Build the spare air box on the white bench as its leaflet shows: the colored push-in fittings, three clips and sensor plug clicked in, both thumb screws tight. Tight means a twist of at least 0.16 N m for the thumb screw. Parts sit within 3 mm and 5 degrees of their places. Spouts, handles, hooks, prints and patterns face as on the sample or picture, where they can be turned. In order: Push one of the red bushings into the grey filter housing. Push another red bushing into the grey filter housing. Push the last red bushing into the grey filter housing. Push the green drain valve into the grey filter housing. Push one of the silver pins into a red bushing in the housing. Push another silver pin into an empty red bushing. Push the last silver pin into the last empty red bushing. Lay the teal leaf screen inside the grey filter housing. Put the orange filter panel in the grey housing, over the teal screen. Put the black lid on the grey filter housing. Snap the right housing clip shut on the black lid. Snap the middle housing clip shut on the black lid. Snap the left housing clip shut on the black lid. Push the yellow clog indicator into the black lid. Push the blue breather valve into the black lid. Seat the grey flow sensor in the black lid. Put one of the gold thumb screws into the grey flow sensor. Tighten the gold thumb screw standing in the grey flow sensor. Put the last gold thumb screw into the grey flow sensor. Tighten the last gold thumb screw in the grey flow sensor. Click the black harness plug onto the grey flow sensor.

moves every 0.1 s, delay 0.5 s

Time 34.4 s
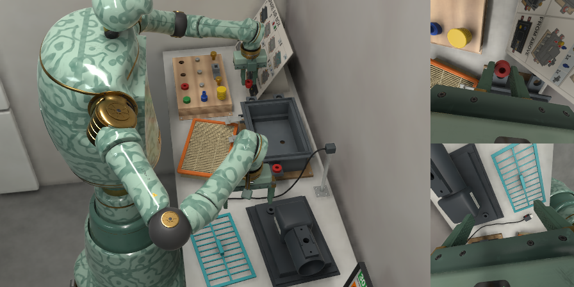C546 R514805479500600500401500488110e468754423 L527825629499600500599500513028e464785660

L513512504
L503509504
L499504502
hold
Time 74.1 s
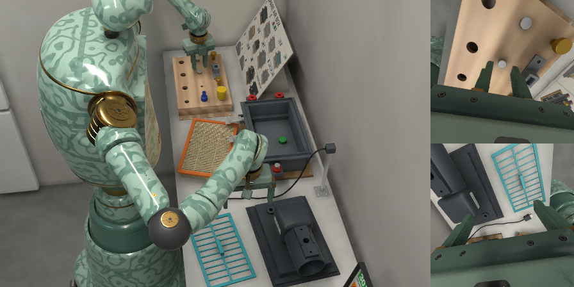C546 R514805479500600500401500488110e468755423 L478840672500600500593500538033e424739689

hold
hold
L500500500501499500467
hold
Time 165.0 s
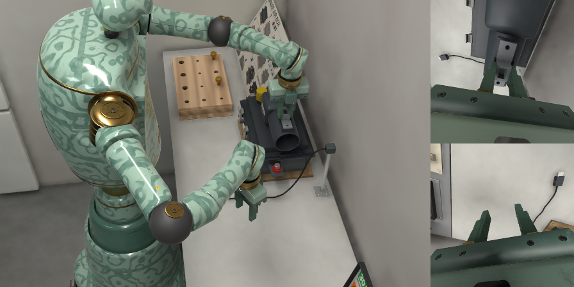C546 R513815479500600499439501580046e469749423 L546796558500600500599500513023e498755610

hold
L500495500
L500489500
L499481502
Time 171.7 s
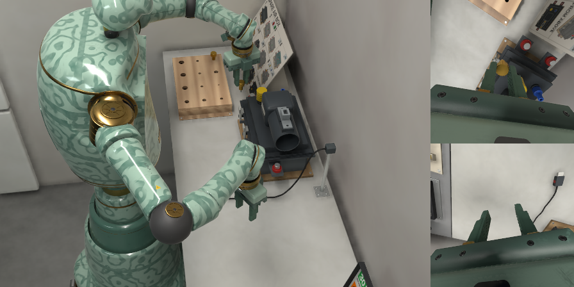C546 R513815479500600499439501580046e469748423 L516804604500600501591500541022e476764662

L519476452e522481454
L519477452500499499500e518481452
L520478454e515482450
L523477456499498499500
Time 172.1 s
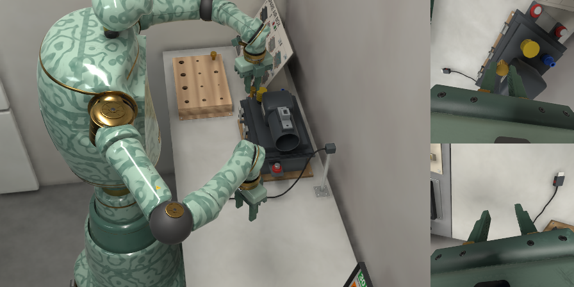C546 R513815479500600499439501580046e469749423 L524795584499600501590501543022e490756645

L530478461
L534482468
L529495479
L520506488500499499500
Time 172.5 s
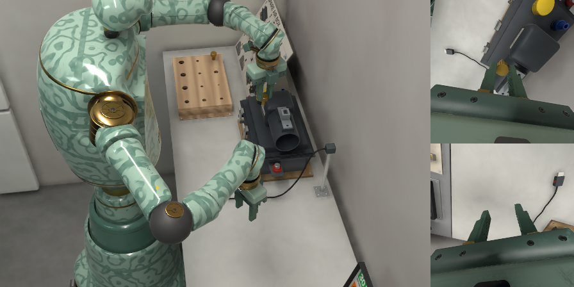C546 R513815479500600499439501580046e469748423 L533785564500600501590500544022e498748624

L510514496
L504514500
L501509501
L500503501
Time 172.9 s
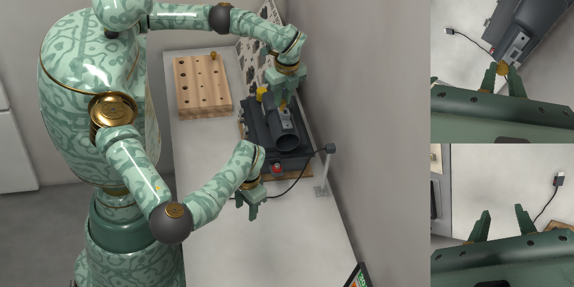C546 R513815479500600499439501580046e469749423 L545778550499600500589500545022e499741602

hold
hold
hold
L499503500
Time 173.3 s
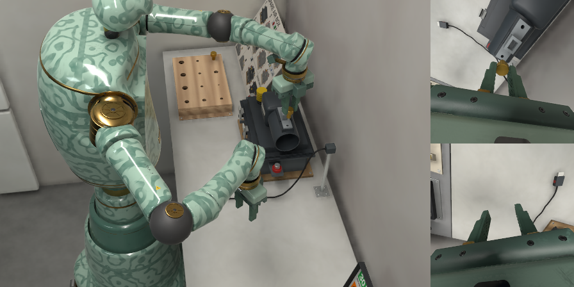C546 R513815479500600499439501580046e469749423 L548783548500600500589500546022e499744599

L499506500
L499509501
L500510501
L500511500
L499510499
L499508500
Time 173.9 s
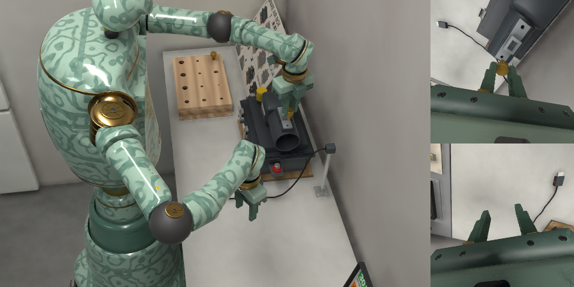C546 R513815479500600499439501580046e469749423 L548784548500600500589500546022e499745599

L499505501
hold
hold
L499502500500523501500
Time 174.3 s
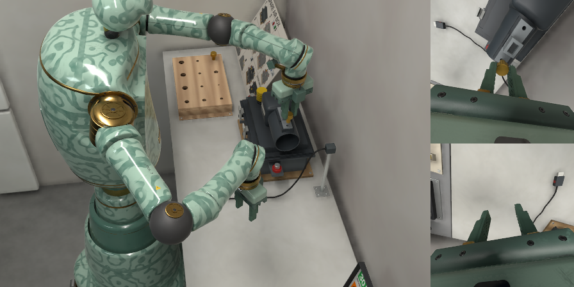C546 R513815479500600499439501580046e469749423 L548789549500600500589500546022e498748600

L500502500500545500500
L499502500500556500500
L500502500499556500500
L500502500499556500500
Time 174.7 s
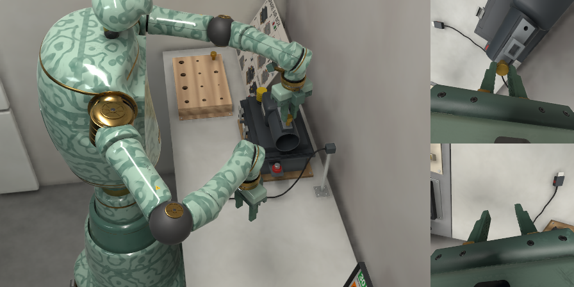C546 R513815479500600499439501580046e469749423 L548790548500600500590500544022e498748600

L500502500500557500500
L500502500500557500500
L499502500499556500500
L500502500499556500500
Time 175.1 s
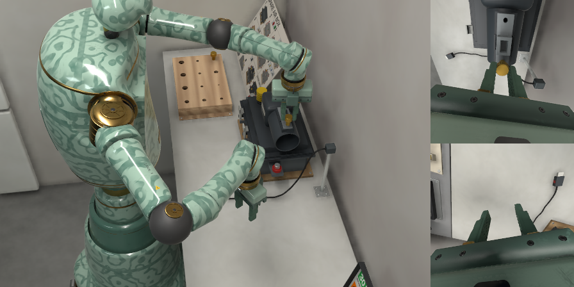C546 R513815479500600499439501580046e469749423 L548790548500600500597500477022e498751599

L500502500499557499500
L500502500499557499500e499504501
L500502500499557500500e499500503
L500502500499556500500
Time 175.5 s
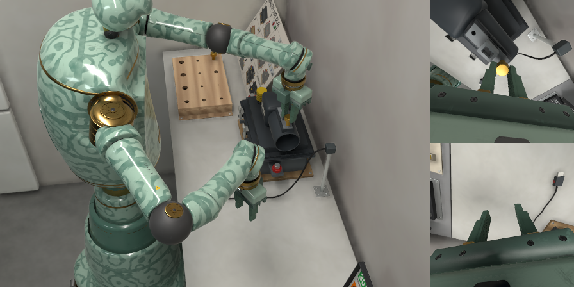C546 R513815479500600499439501580046e469749423 L548790548500600500551500414022e497754597

L500501500499556500500e500501503
L500501500499556500500
L500501500499556500500
L499501500499556500500
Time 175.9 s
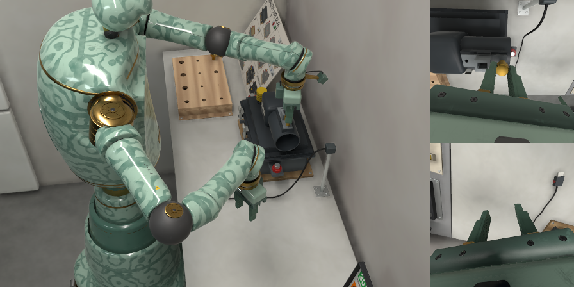C546 R513815479500600499439501580046e469748423 L548790548500600500463500407022e497755596

L499501500499553500500
L499501500499534501500
L499501500499514501500
hold
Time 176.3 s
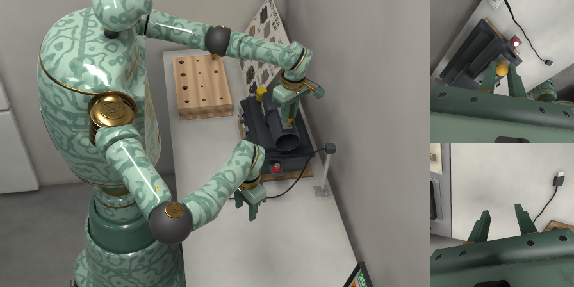C546 R513815479500600499439501580046e469749423 L548790548500600500412500453022e497756596

hold
L499501500500500501510
hold
hold
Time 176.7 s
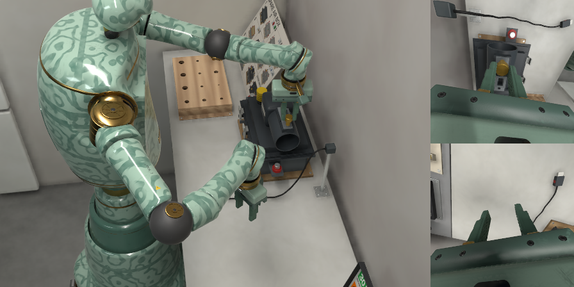C546 R513815479500600499439501580046e469749423 L548790548500600499400500502022e496757595

hold
L500499501500496500500
L500499500500477500500
L500500500500456500500
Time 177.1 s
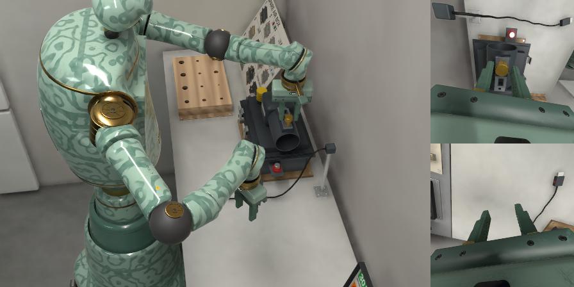C546 R513815479500600499439501580046e469749423 L548791548500600500400500502032e496758595

L499500500500445500500
L499499500500443500500
L499499500500442500500
L500499501500442500500
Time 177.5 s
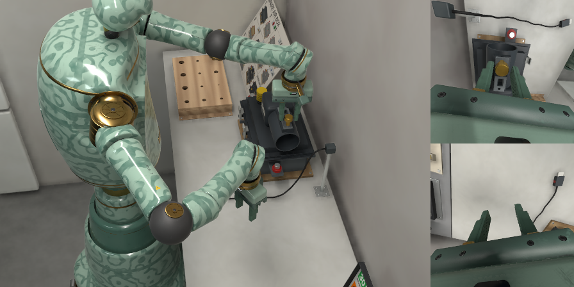C546 R513815479500600499439501580046e469749423 L548791548499600499401499489032e496757595

L500499501500442501500
L500499500500442501500
L499499500501442500500
L499500500501442500500
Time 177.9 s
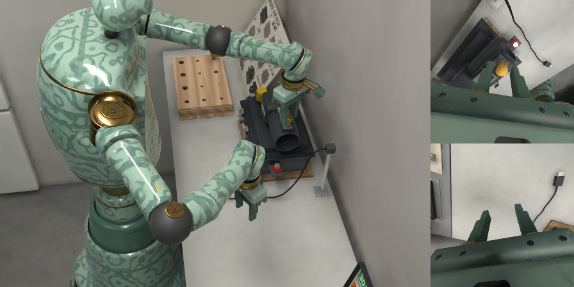C546 R513815479500600499439501580046e469749423 L547791548500600499448499415032e497755597

L499499500500443500500
L500499500500442501500
L500499500500442501500
L499500500500442500500
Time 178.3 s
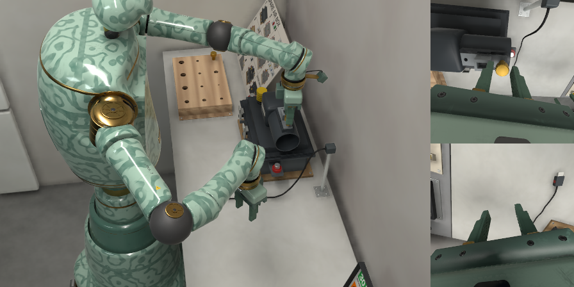C546 R513815479500600499439501580046e469749423 L548790548500600500519500402032e498751599

L499499501500443500500
L499499501500442500500
L500499500500442501500
L499499500500442501500
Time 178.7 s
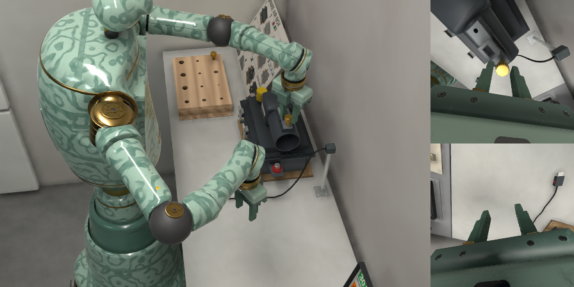C546 R513815479500600499439501580046e469749423 L548790548500600500586500449032e499747600

L499499500501443500500
L499499500501442500500
L499500500500442500500
L500500500500443500500
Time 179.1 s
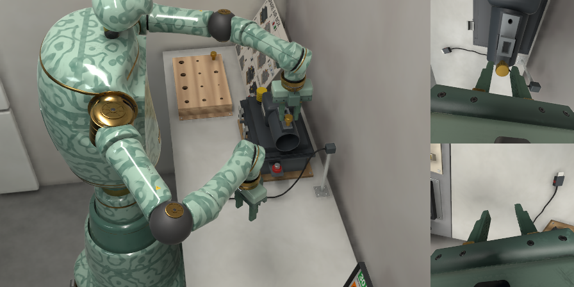C546 R513815479500600499439501580046e469749423 L548790548500600500592500538032e499744601

L500499500500442501500
L499499500500442501500
L499499500500442500500
L500499500500442500500e498486501
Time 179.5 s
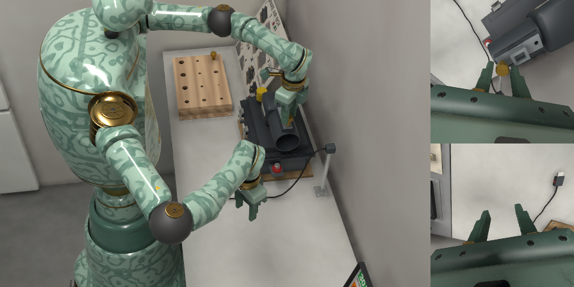C546 R513815479500600499439501580046e469749423 L547790549500600501543500590032e499740602

L500499500500443500500
L499499500500443500500
L499500500500443500500
L500499501500446500500
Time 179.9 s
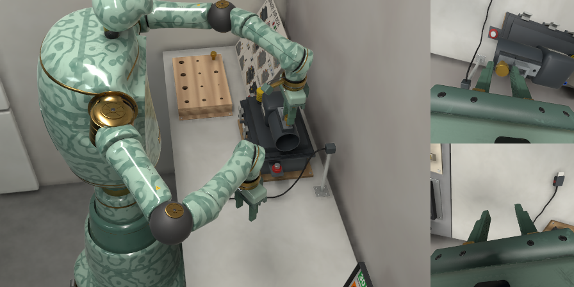C546 R513815479500600499439501580046e469749423 L547790548499600500461500592032e499736601

L499500500500466500500
L499499500500487500500
hold
L500499500500500500468
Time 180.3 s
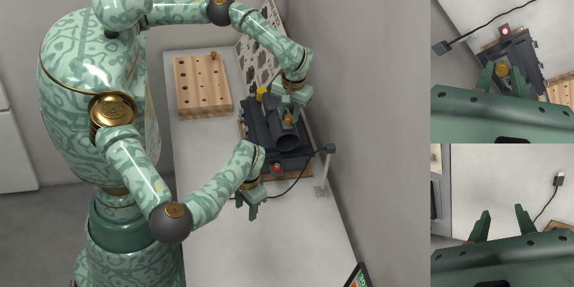C546 R513815479500600499439501580046e469748423 L548790548500600499406500533032e498730601

hold
hold
hold
hold
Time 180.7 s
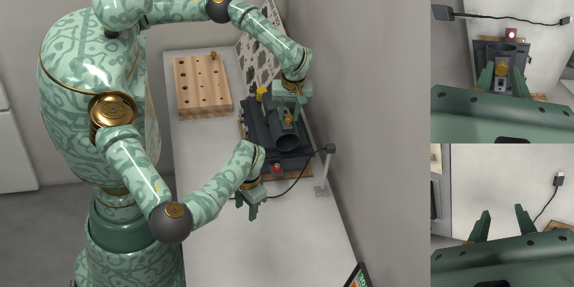C546 R513815479500600499439501580046e469748423 L547790548500600499400500503032e498729601

hold
L499500500500524500500
L499500500500547500500
L499500500500557500500
L499500500499558500500
L500500500499557500500
L500500500499558500500e501508499
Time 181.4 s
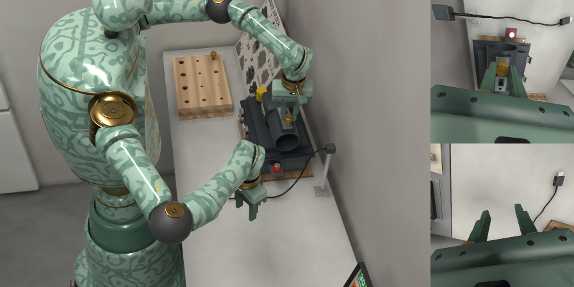C546 R513815479500600499439501580046e469748423 L548790548500600499400500506022e498729601

L500500500499558499500
L500500500499557499500
L500500500499557500500
L499500500499558500500
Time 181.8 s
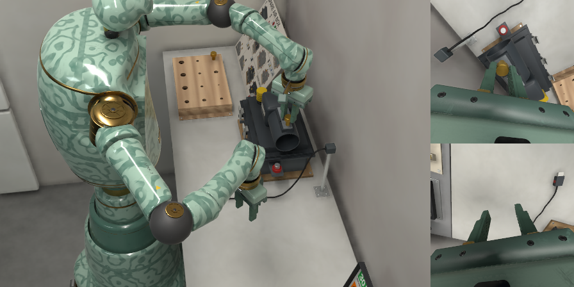C546 R513815479500600499439501580046e469748423 L548790549499600500444500583022e499735601

L499500500499558500500
L499500500499558500500
L499500500499558500500
L499500500499557500500
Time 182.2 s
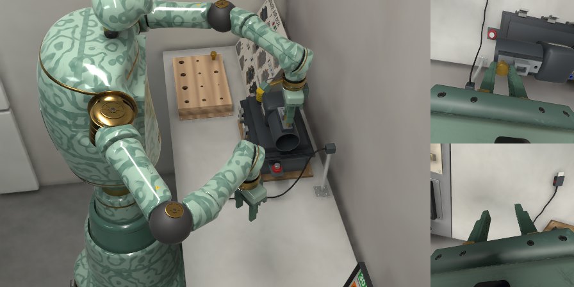C546 R513815479500600499439501580046e469748423 L548790549499600501524500597022e499738601

L500500500499558500500
L500500500499558500500
L499500500499557500500
L499500500499557500500
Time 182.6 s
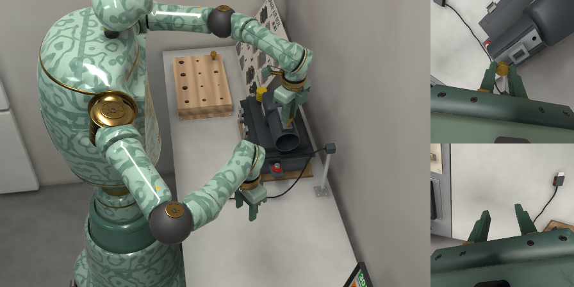C546 R513815479500600499439501580046e469748423 L548790549500600501588500547022e499743601

L499500500500558500500
L499500500500557500500
L499500500499557500500
L499500500499558500500
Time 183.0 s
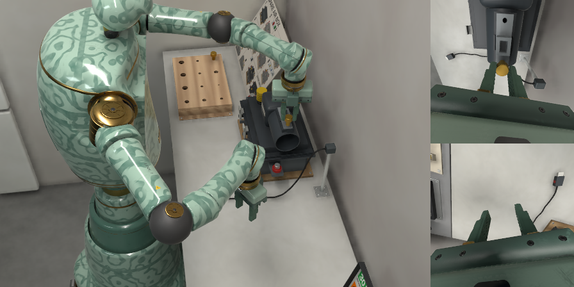C546 R513815479500600499439501580046e469748423 L548790549500600500597500476022e499747601

L499500500499559499500
L499500500499558499500
L499500500499557500500
L499500500499558500500
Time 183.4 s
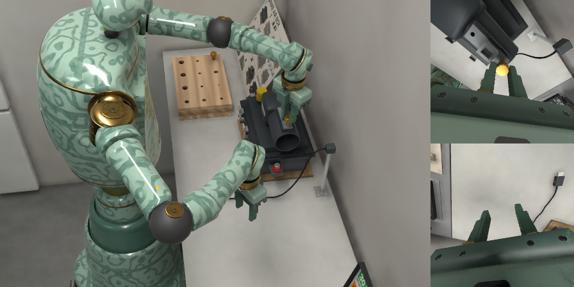C546 R513815479500600499439501580046e469748423 L548790548500600500548500412022e498751599

L499500500499558500500
L499500500499558500500
L499500500499558500500
L499500500499554500500
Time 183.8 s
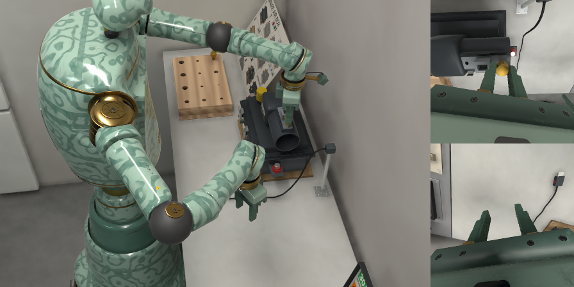C546 R513815479500600499439501580046e469748423 L548790548500600500467500406022e497754597

L499500500499534500500
L500500500499514501500
hold
hold
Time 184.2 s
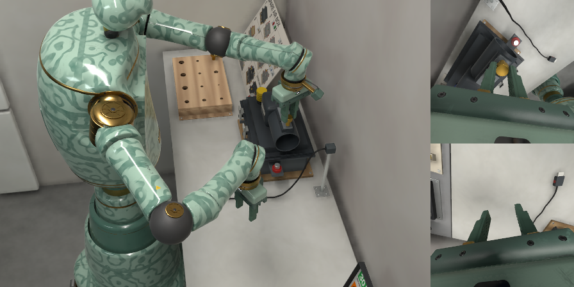C546 R513815479500600499439501580046e469748423 L548790548500600500404500472022e496757595

L499500501500499500510
hold
hold
hold
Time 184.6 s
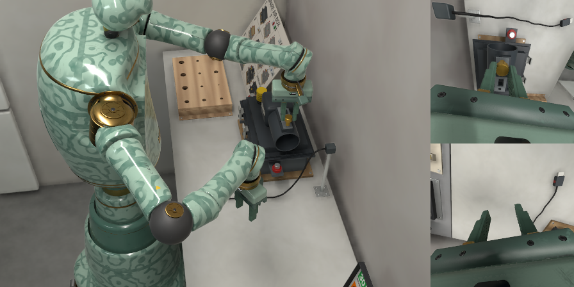C546 R513815479500600499439501580046e469748423 L548790548500600499400500503022e496757594

L500499500500496500500
L500499500500477500500
L499500500500456501500
L499500500500444501500
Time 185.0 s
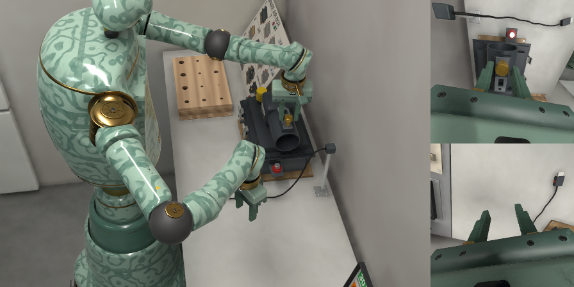C546 R513815479500600499439501580046e469748423 L548791549500600499400500502032e496758595

L500499500500443500500
L500499500501442500500
L499499500501442500500
L499499500500442500500
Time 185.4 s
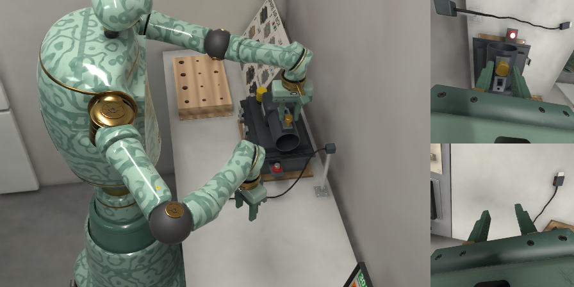C546 R513815479500600499439501580046e469748423 L548791549500600499404499470032e496757596

L500499500500442500500
L500499500500442501500
L500499500500442501500
L499499501500442500500
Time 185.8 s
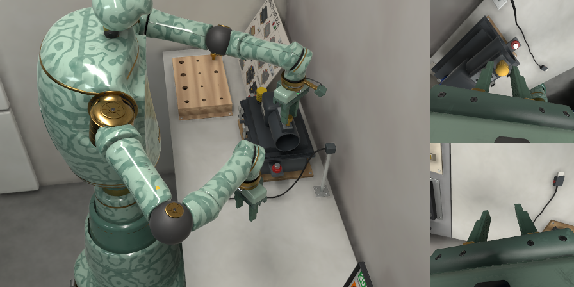C546 R513815479500600499439501580046e469748423 L548791548500600500448500414032e497754598

L499499501501443500500
L499500500500443500500
L500499500500442500500
L499499500500442501500
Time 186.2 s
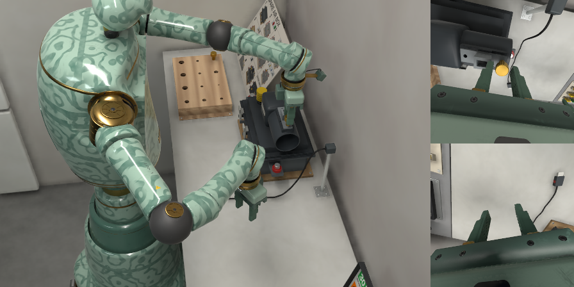C546 R513815479500600499439501580046e469748423 L548791548500600500529500404032e498750599

L500499500500442501500
L499500500500442500500
L499499500500443500500
L499499500500442501500
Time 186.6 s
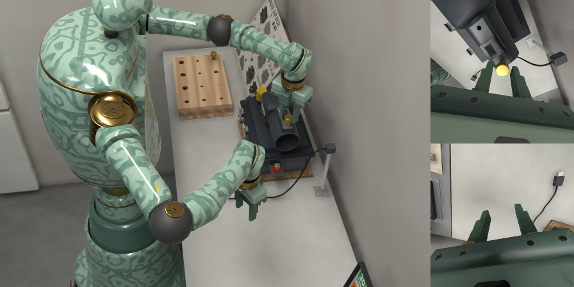C546 R513815479500600499439501580046e469748423 L548791548501600500590499457032e499747601

L500499500500442501500
L499500500501443500500
L499499500501443500500
L499499500500442500500
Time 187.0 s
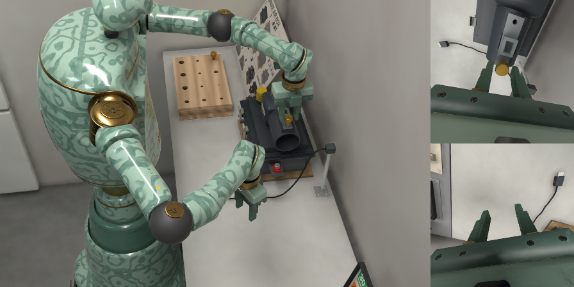C546 R513815479500600499439501580046e469748423 L548791548500600500592500538032e499743602

L500499500500442500500
L499500500500442500500e499487501
L499499500500442500500
L499499501500442500500
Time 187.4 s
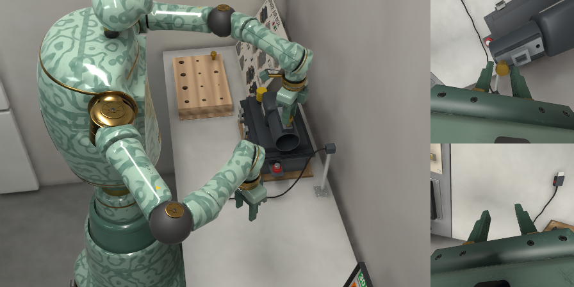C546 R513815479500600499439501580046e469748423 L548791548500600501534500594032e499739601

L499499500500442500500
L500499500500443500500
L500499500500446500500
L500500500500466500500
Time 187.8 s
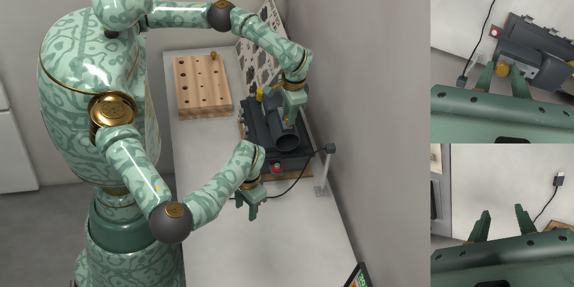C546 R513815479500600499439501580046e469749423 L547791548500600500453500588032e499734601

L499500500500486500500
hold
L499499501500500500468
hold
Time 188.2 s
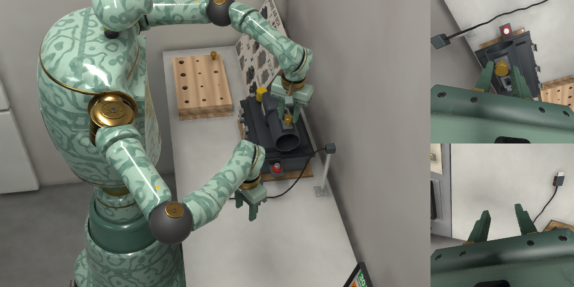C546 R513815479500600499439501580046e469748423 L548790548500600500403500524032e498730601

hold
hold
hold
hold
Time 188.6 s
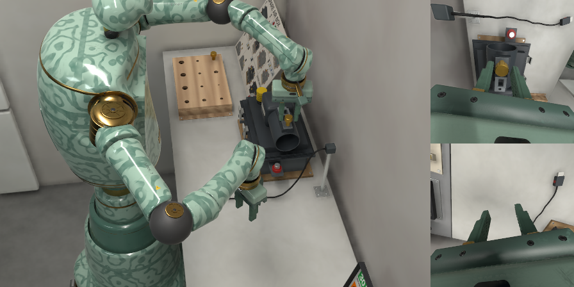C546 R513815479500600499439501580046e469749423 L547790548500600500400500503032e498729601

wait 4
L499499500499524500500
L499499500499547500500
L499499500499557500500
L500500500500501499500
hold
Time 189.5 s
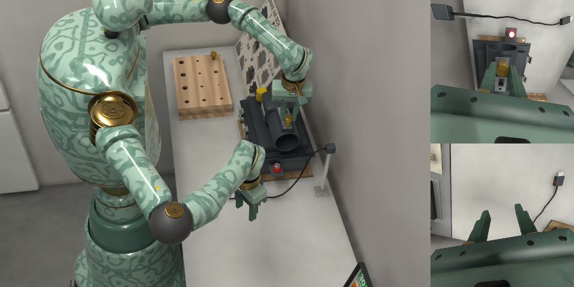C546 R513815479500600499439501580046e469749423 L547790549500600500400500503022e498729601

hold
hold
hold
L499498501500511500500
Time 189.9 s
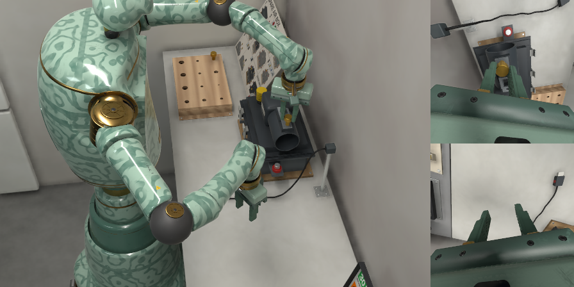C546 R513815479500600499439501580046e469749423 L547791549499600500405499530022e498731601

L499498501500524500500
L499498501500539500500
L499498500499550500500
L499498500499556500500
L499498500499557499500
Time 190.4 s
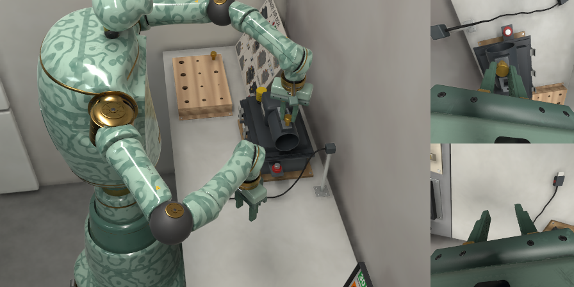C546 R513815479500600499439501580046e469749423 L547791549499600500406499535022e498731601

L499498500499557499500
L500498500499557500500
L500498500499557500500
L499498500498557500500
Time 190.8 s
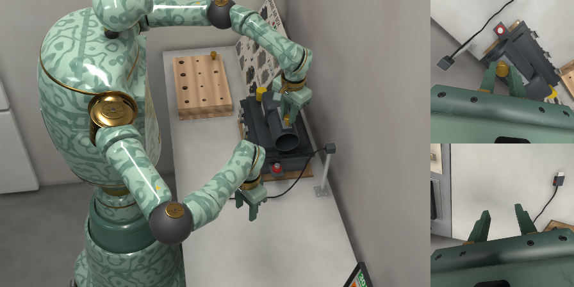C546 R513815479500600499439501580046e469749423 L547791549499600500448499586022e499735602

L499498500498558500500
L499498500499558500500
L499498499499557500500
L499498499499557500500
